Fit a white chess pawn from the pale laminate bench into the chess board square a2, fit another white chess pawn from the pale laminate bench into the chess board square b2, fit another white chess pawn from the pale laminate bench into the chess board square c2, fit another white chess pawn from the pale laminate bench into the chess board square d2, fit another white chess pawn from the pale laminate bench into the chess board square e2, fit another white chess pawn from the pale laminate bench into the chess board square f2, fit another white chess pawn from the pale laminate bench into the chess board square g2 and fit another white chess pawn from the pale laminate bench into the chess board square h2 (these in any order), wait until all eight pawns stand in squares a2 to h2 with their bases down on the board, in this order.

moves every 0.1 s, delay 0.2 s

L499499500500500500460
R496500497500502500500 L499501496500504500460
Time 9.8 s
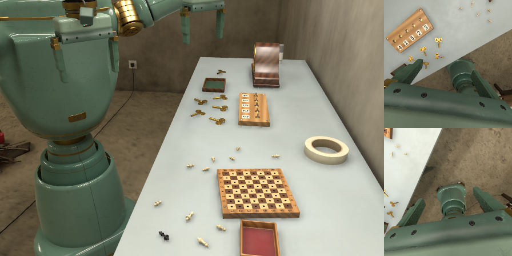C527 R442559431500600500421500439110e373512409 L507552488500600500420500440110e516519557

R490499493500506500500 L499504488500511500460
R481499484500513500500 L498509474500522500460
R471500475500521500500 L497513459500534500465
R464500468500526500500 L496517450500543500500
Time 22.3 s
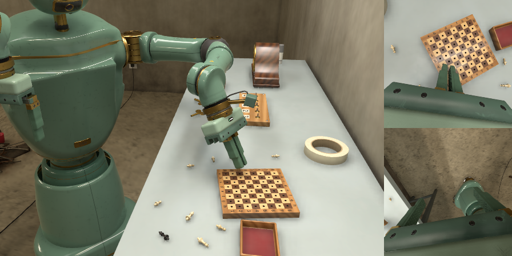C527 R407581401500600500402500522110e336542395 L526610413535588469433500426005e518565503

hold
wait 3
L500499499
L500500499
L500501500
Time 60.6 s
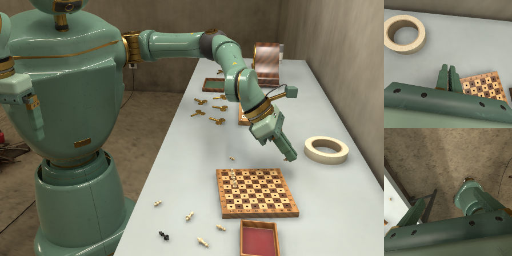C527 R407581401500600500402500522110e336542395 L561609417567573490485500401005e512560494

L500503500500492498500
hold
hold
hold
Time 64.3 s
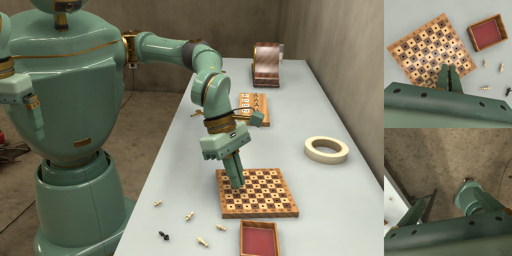C527 R407581401500600500402500522110e336542395 L524611396528592472431499428005e503562484

L500500501
L499501500
L500502500
L501502499
L500502500
hold
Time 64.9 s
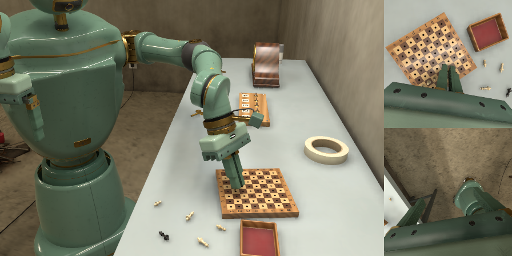C527 R407581401500600500402500522110e336542395 L524612396528592472431500428005e503562484

L499500501
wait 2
L500501501
L500502501
hold
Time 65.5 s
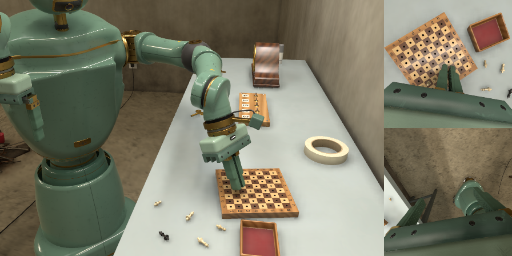C527 R407581401500600500402500522110e336542395 L524612396528592472431500428005e503563484

hold
L499499500
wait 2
L500500501
L500501501500500500514
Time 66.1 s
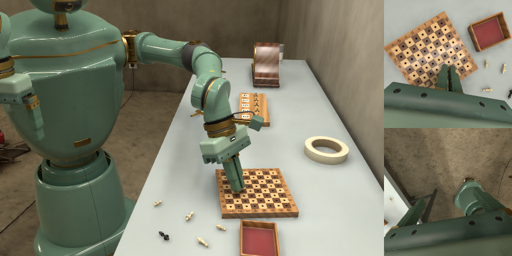C527 R407581401500600500402500522110e336542395 L524613396528592472431500428005e503563484

L500501501500500500510
hold
hold
L499498500
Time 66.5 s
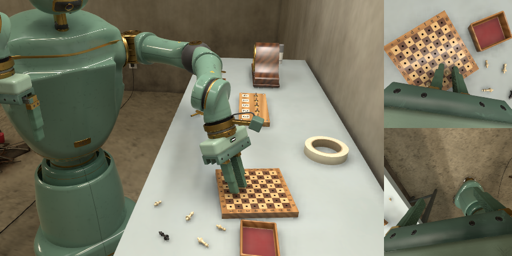C527 R407581401500600500402500522110e336542395 L524614396528592472431500428015e503563484

L499492500500501500500
L499485501501503500500
L500481505501512501500
L499482509502523502500
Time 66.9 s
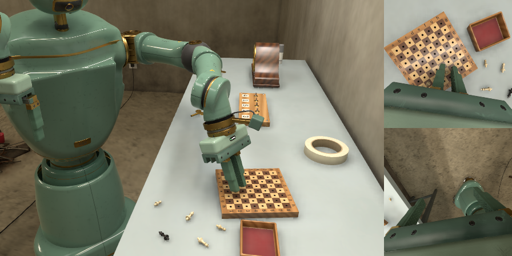C527 R407581401500600500402500522110e336542395 L524611396528592472430500429015e503562484

L498489515504537502500
L497495519506548502500
L497498522507554502500
L497499523507555502500
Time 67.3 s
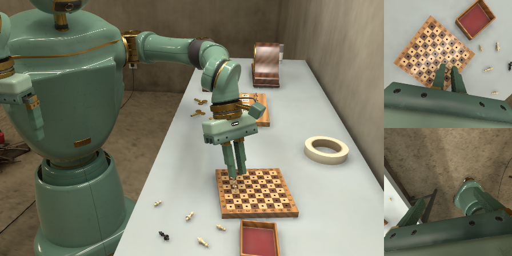C527 R407581401500600500402500522110e336542395 L523606401511594468404501471015e510562491

L496500524507555500500e502503501
L496501525507556498500
L497500526507556497500
L497500526506556496500
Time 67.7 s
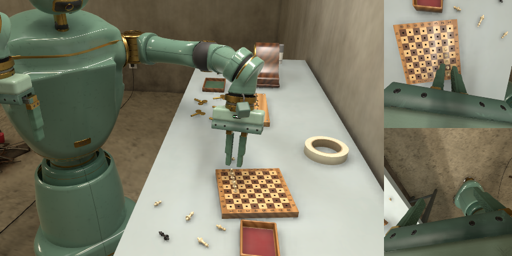C527 R407581401500600500402500522110e336542395 L522606411489597478413501549015e511565493

L497500526505555495500
L499501527504555494500
L500502527502556494500
L500505527501556494500
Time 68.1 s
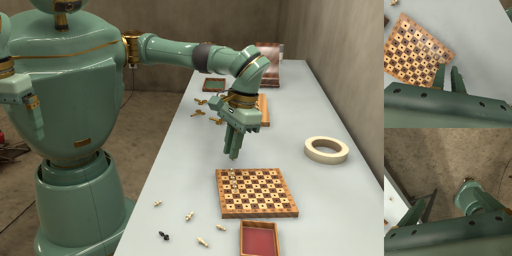C527 R407581401500600500402500522110e336542395 L522606422486599496476501597015e512566493

L501509527500555494500
L501513526499554494500
L502514523498548495500
L502513519498540497500
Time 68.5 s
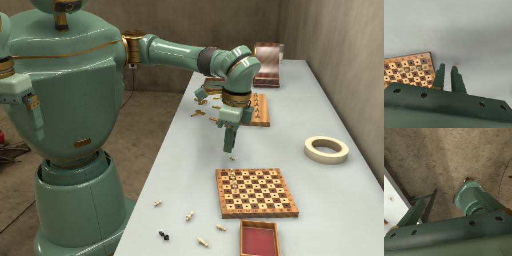C527 R407581401500600500402500522110e336542395 L522609433496600502553500585015e517573501

L501510514499528498500
L500507509499517499500
L500503504499508500500
hold
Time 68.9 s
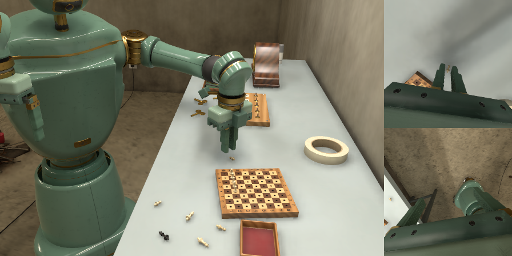C527 R407581401500600500402500522110e336542395 L523614439500600500584500554015e519581508

hold
hold
L501505500500498500500
L502510500500496499500
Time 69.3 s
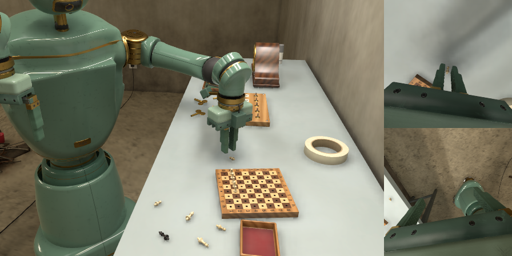C527 R407581401500600500402500522110e336542395 L523614439500600500586500552015e519581508

L502512500
L501510500500498500500
L500506501
L499503501
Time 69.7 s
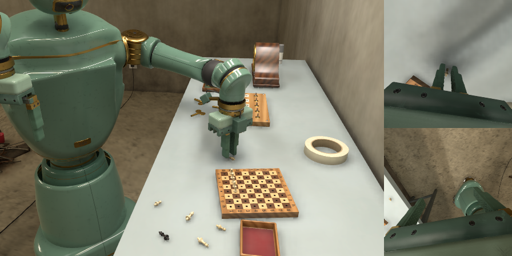C527 R407581401500600500402500522110e336542395 L524619439500600500583500555015e519584509

hold
L500500500
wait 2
L500499500
L499498500500500500485
hold
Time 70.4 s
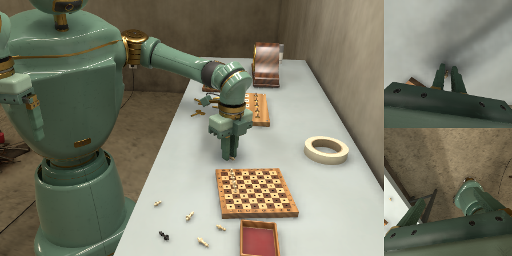C527 R407581401500600500402500522110e336542395 L524620439500600500583500556015e519585509

L499499500
hold
L500498500
L500491500
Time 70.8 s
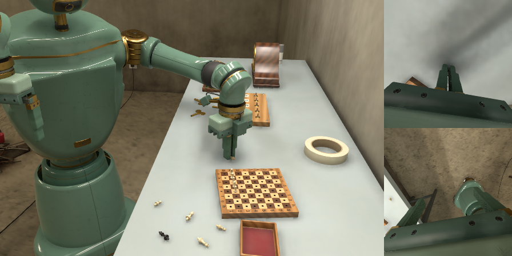C527 R407581401500600500402500522110e336542395 L524619439500600500583500556005e518584508

L500484500500498500500
L502478499502488501500
L506475496503477503500
L509477492504463505500
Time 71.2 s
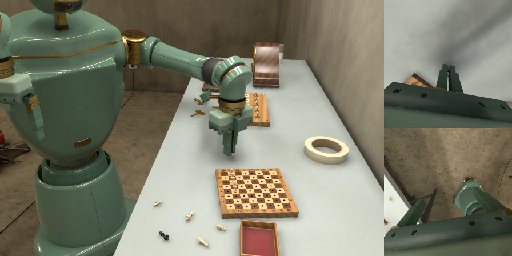C527 R407581401500600500402500522110e336542395 L524614438500600501579500561005e519580507

L511482490505453507500
L513488489504447508500
L514494488502446509500
L515497488499446509500
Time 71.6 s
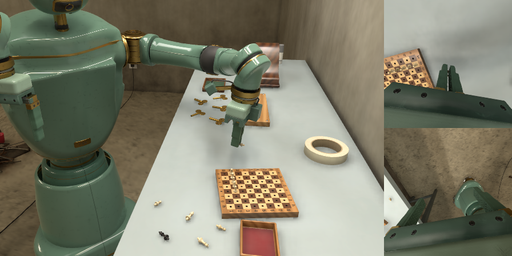C527 R407581401500600500402500522110e336542395 L529606433485599503517499598005e516568500

L516498488497446509500
L517499488495446509500
L518500488494446508500
L518500489492446506500
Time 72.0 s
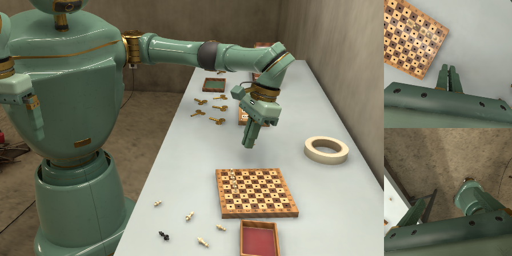C527 R407581401500600500402500522110e336542395 L535606429476596486450500587005e516566500

L518499490491445505500
L518498490489445503500e515503536
L518499491489446501500e511500532
L519499492488447499500e508498524
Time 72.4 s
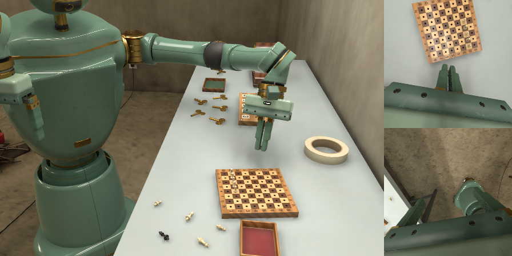C527 R407581401500600500402500522110e336542395 L543605424490591460403500524005e522568512

L518499492488446497500
L518499493489446495500
L517500493491446493500
L517503494493447491500
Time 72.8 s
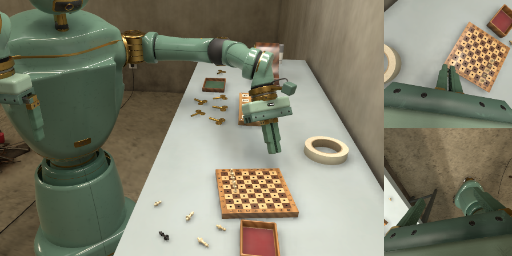C527 R407581401500600500402500522110e336542395 L551605420528584454415500448005e523567517

L516505494494448489500
L514507495496453489500
L510508496498460491500
L506507498499472493500
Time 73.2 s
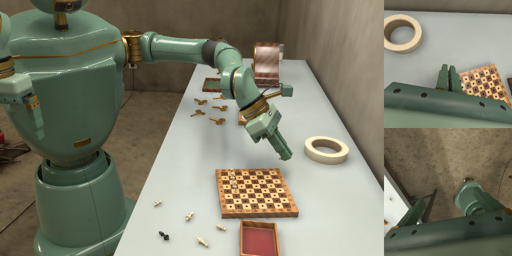C527 R407581401500600500402500522110e336542395 L559608418563575482473500404005e516566500

L502505499500483495500
L500503500
L499501500500498499500
hold
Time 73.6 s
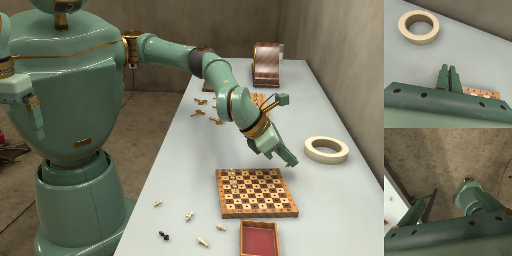C527 R407581401500600500402500522110e336542395 L561610417571571501502500400005e507568488

hold
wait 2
L499505501500500500509
L498510501
L497511500
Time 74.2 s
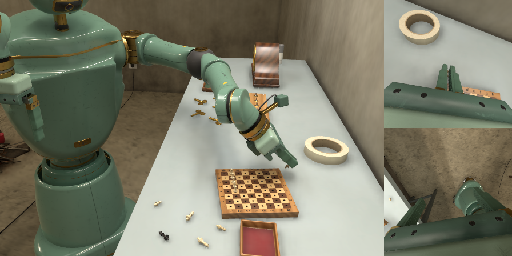C527 R407581401500600500402500522110e336542395 L560611417571571501502500400005e507569487

L497508500500501500509e500500500
L495503500
L494498501
L493496501
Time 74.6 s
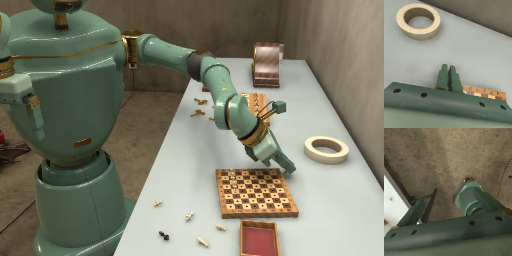C527 R407581401500600500402500522110e336542395 L559615417571570501501500400005e507570488

L493495500
L492494500500499500509
L492494500
L492494500500500501500
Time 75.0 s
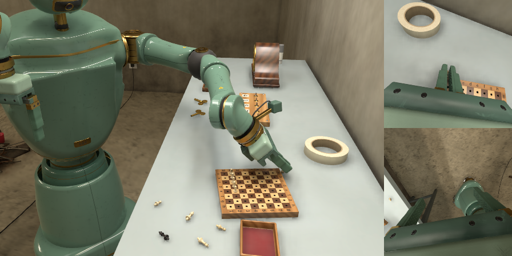C527 R407581401500600500402500522110e336542395 L557614417571570501501500400006e507569488

L493493501500500503500
L494492501500500505500
L495491501500500506500
L497494500
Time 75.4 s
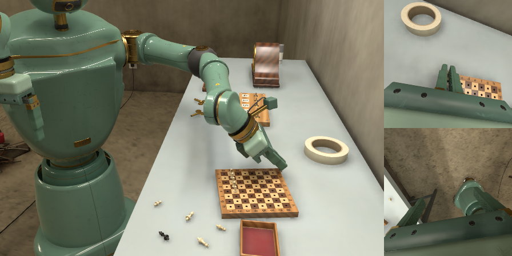C527 R407581401500600500402500522110e336542395 L553611417569572501501500400006e508567489

hold
hold
hold
hold
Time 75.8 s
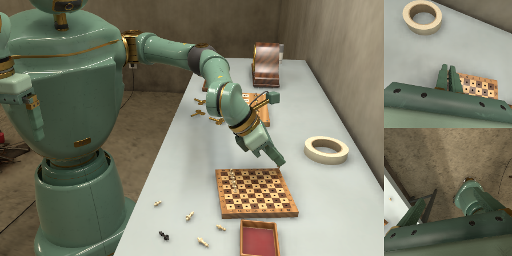C527 R407581401500600500402500522110e336542395 L553609417566575501501500400006e507566488

L499493500500500500490
L497488498500502501500
L488490490500510505500
L477497480500519509500
L463502467502529513500
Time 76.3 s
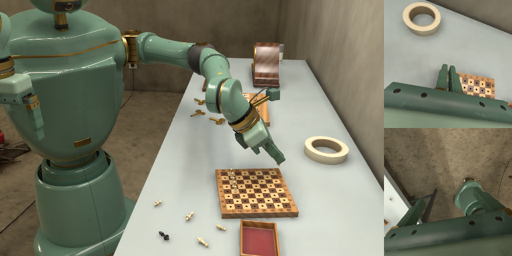C527 R407581401500600500402500522110e336542395 L550606415564577497495501400005e508565489

L452504458505537516500
L452506458506537515500
L458509464506532513500
L471509475505523509500
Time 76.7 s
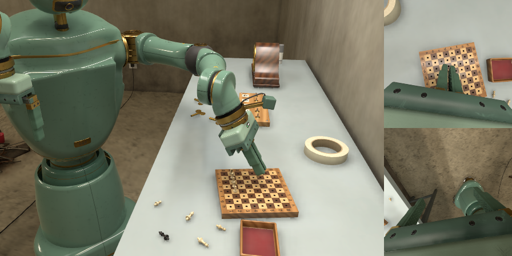C527 R407581401500600500402500522110e336542395 L533608399540589478450501413005e503566484

L481507485503514505500
L491503494501507502500
hold
hold
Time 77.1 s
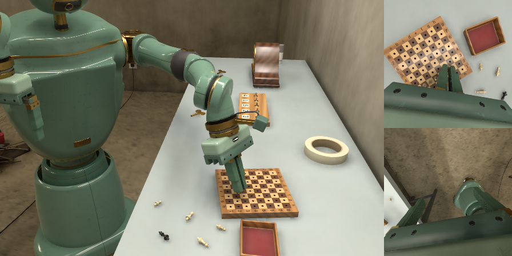C527 R407581401500600500402500522110e336542395 L524611392526593475431500428005e495567477

hold
hold
L500501500
hold
L501502500
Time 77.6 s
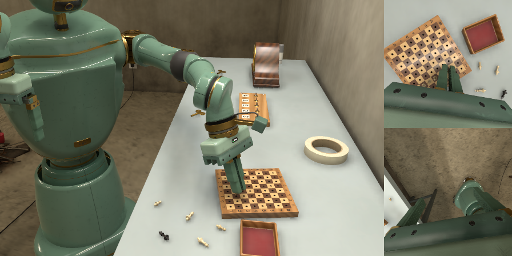C527 R407581401500600500402500522110e336542395 L524611392526593475430500428005e495567477

L501502500
hold
L500501501
L500501501
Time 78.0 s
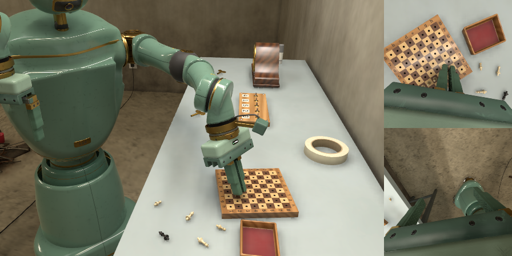C527 R407581401500600500402500522110e336542395 L524612392526593475431500428005e495568476

hold
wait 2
L499501501
L499502501500500500514
L500502500500500500510
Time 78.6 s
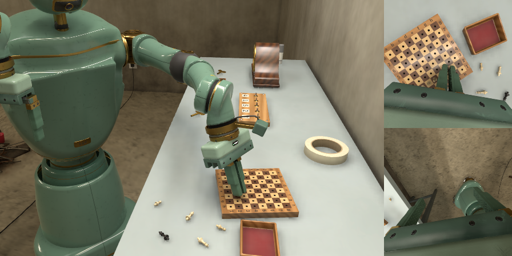C527 R407581401500600500402500522110e336542395 L524613392526593475431500428005e495568477

hold
hold
L499498501500500500505
L499491501
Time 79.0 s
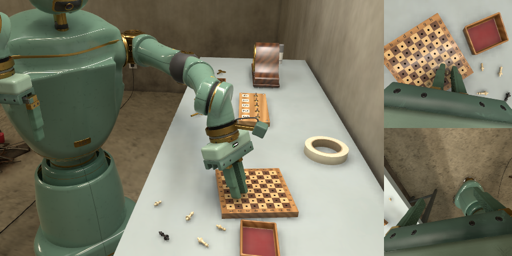C527 R407581401500600500402500522110e336542395 L524614392526593475431500428015e495568477

L497483499499499499500
L489475493496495495500
L480470487492490490500e498484499
L473465482489486486500
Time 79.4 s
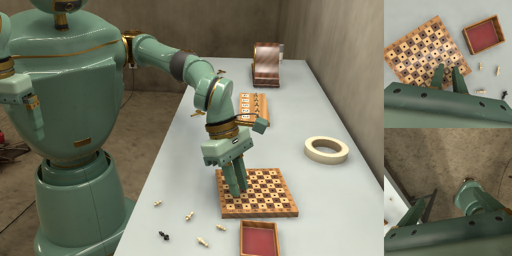C527 R407581401500600500402500522110e336542395 L523609391528593474432500427020e495566477

L470461480489485484500
L474454484491488487500
L483451490494492492500
L493466496497496496500
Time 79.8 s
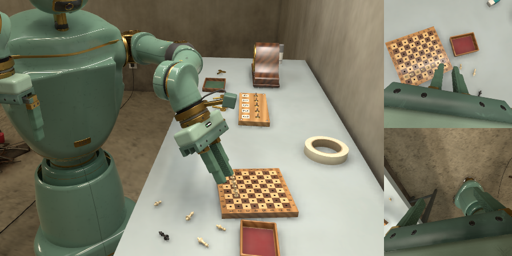C527 R407581401500600500402500522110e336542395 L512595384550581469447501415020e487558472

hold
L500499500
hold
hold
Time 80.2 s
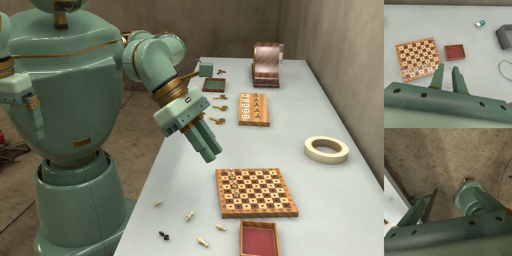C527 R407581401500600500402500522110e336542395 L509583382556577469452500412020e483554471

R500505500e501506498 L500506500e502510497
R501514499501500500500e502515495 L500516499501500500500e506525495
R501522499e502523493 L501526498e512538493
R501527499e502527491 L501530498e515545493
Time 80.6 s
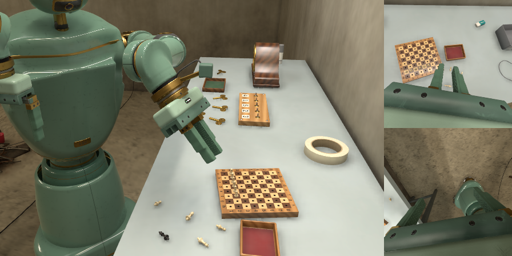C527 R407583401500600500402500522110e337545394 L509585382556577469451500413020e484558470

R500524500e502527491 L501526500500500500500e514542494
R500520501e503524492 L500519501e511536494
R499518501e503522493 L499517501e509534493
R499518501e502522493 L499518501e508537493
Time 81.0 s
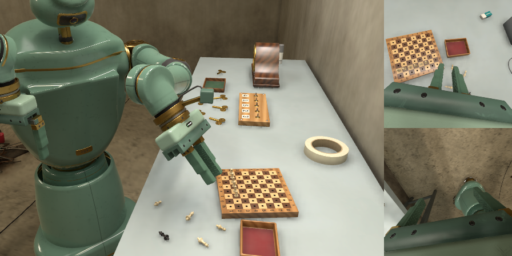C527 R407595400500600501402500522110e337556390 L510598381556577469451500413020e489576467

R499518501e502523492 L499517501e506539491
R499513502e503522493 L499511502e502539489
R498505503499500500500e502513495 L498503502499499499500e496530491
Le494515495
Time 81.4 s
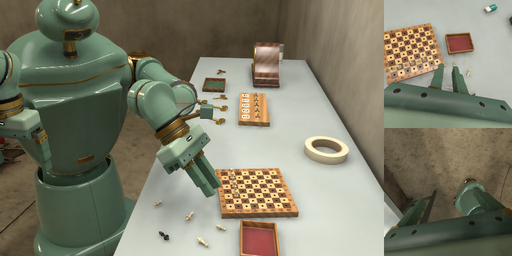C527 R407602400500600501402500522110e338566387 L509604382555577469451500413020e492592464

L498496502
R500500501
hold
hold
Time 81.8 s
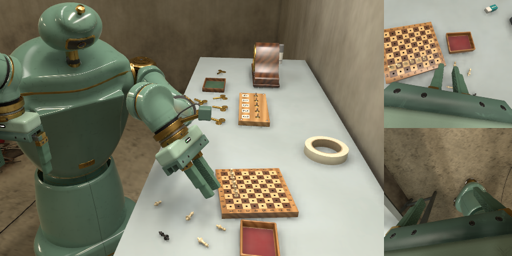C527 R406602401500600500402500522110e338567387 L509604382556576469452500412020e491596462

L501501498
L503505495
L505511489
L506515484500501500500
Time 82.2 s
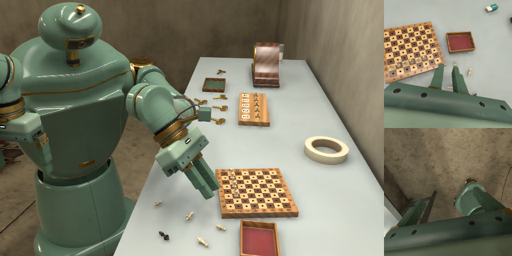C527 R407602401500600500402500522110e339567387 L510605381556577469452500412020e490595462

L507515482
L506513484
L505509488
L503506492
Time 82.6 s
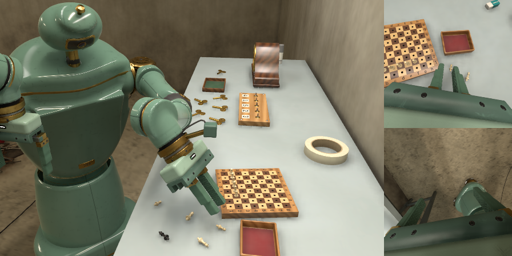C527 R407602401500600500402500522110e339567387 L512611374556577469452501413020e486592460

hold
L500500499
L500500500500500500500
hold
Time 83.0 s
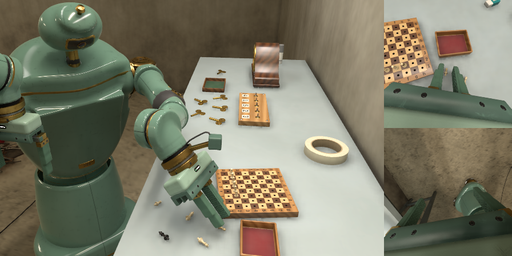C527 R407602401500600500402500522110e339567387 L513614372556577469451500413020e483590459

hold
hold
Le503496501
Le505491502
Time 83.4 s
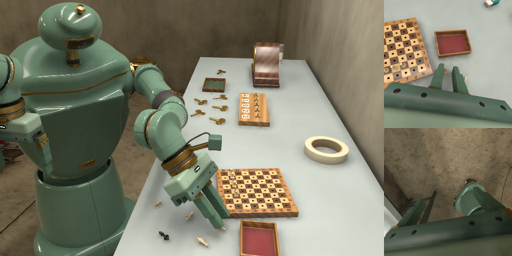C527 R407602401500600500402500522110e339567387 L513614371556577469451500413020e483590459

Le506487503
Le505486503
Le504486503
Le503486502
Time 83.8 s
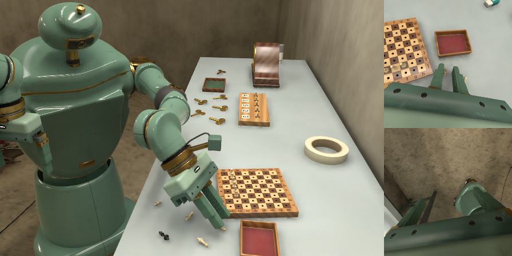C527 R407602401500600500402500522110e339567387 L513614371556577469451501413020e485586460

Le501486502
Le500485502
Le499485502
Le498486501
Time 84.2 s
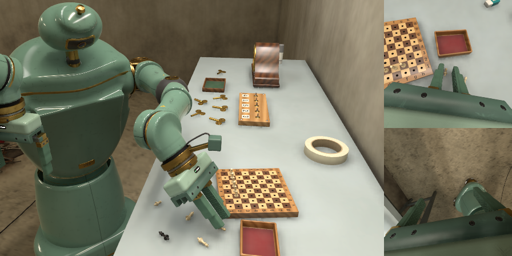C527 R407602401500600500402500522110e339567387 L513614371557577469451501413020e486580461

hold
L500498501
hold
hold
